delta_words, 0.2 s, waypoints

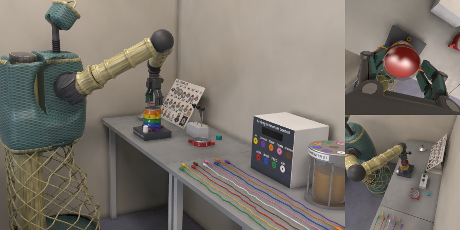R -103 568 2720, 0 100 0, 60 0 -80, 86. Base. Camera 780, 0 23 97, 100 -2 0

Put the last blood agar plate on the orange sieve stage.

R left 8 down 10 near 6 tipaway 0 close 2 B500500500
